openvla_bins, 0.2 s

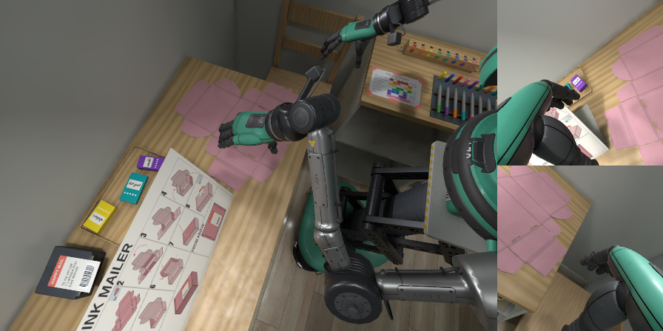R 304 -349 760, -2 37 93, -93 -34 11, 96, tips 15 -12 123, 21 106 124, 4 106 125, -13 107 122, -28 104 102. L 5 -56 548, -2 37 93, 93 34 -11, 96, tips 15 12 123, 21 -106 124, 4 -106 125, -13 -107 122, -28 -104 102. Base. Camera 1570, 2 -37 -93

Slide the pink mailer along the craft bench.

128 128 128 128 128 128 255 128 128 128 128 128 128 128 128 128 128 128 128 128 128 128 128 128 128 128 128 128 255 128 128 128 128 128 128 128 128 128 128 128 128 128 128 128 128 98 127
